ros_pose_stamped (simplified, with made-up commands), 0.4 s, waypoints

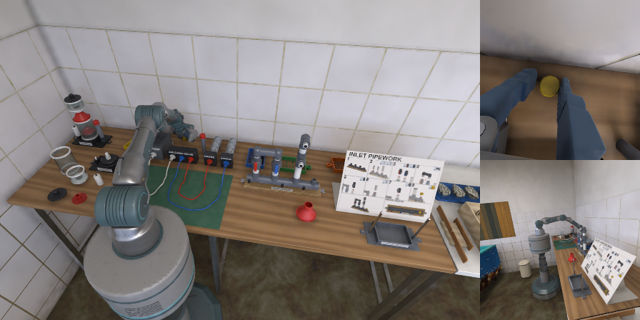R 840 -192 20, 38 -24 -89, -52 -86 1, 41. Base. Camera -513 -248 1031, 72 -15 -68, -20 -98 1
pose: {position: {x: 0.8398, y: -0.1916, z: 0.0197}, orientation: {x: 0.938, y: -0.260, z: 0.221, w: 0.065}}
gripper: {position: 0.0406}
base: {forward: 0.0000, left: 0.0000, turn_left: 0.000}

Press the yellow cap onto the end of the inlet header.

pose: {position: {x: 0.8404, y: -0.1919, z: 0.0197}, orientation: {x: 0.938, y: -0.260, z: 0.221, w: 0.065}}
gripper: {position: 0.0000}
base: {forward: 0.0000, left: 0.0002, turn_left: 0.000}
